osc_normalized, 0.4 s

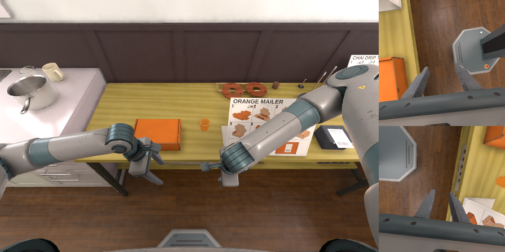R 403 -133 916, 23 0 -97, 97 -1 23, 40. L 398 118 938, 0 -31 -95, -100 1 0, 72. Base. Head 0 52. Camera 131 0 1585, 61 0 -79, 0 -100 0

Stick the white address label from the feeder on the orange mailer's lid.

[0.175, -0.554, -0.052, -0.008, -0.111, -0.005, 0.38, 0.000, 0.000, 0.000, 0.003, -0.002, 0.000, -0.12, 0.000, 0.000, 0.000, 0.000, 0.000]
